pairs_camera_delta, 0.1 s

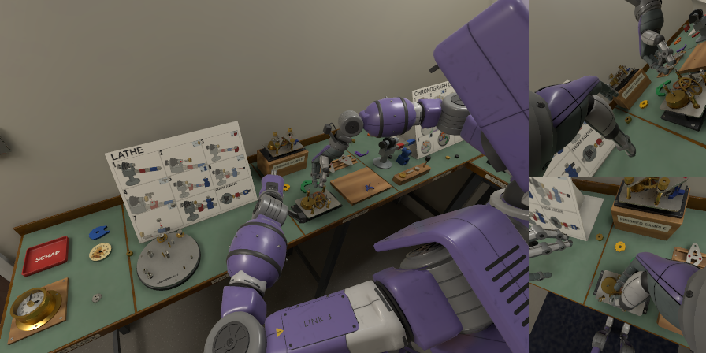R 183 26 868, -14 99 -6, -40 0 92, 5, tips 15 33 124, 16 61 125, 6 44 74, -10 40 66. L 32 61 826, -2 36 93, -9 93 -36, 96, tips 15 12 123, 24 -105 124, 6 -106 125, -10 -40 66. Base. Camera 713, 0 -74 -67

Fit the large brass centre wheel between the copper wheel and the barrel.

R: position x=+0 y=+13 z=+11 rotation rx=-0.6 ry=+1.0 rz=+0.3 grip=+1 thumb thumb_x=+0 thumb_y=+0 thumb_z=+0 index index_x=+0 index_y=+0 index_z=+0 middle middle_x=+0 middle_y=+0 middle_z=+1 ring ring_x=+0 ring_y=+0 ring_z=+0 | L: position x=+0 y=-1 z=+0 rotation rx=+0.0 ry=-0.1 rz=+0.1 thumb thumb_x=+0 thumb_y=+0 thumb_z=+0 index index_x=+0 index_y=+0 index_z=+0 middle middle_x=-1 middle_y=+0 middle_z=+0 ring ring_x=+0 ring_y=+0 ring_z=+0 | base forward=+0 left=+0 turn_left=+0.0
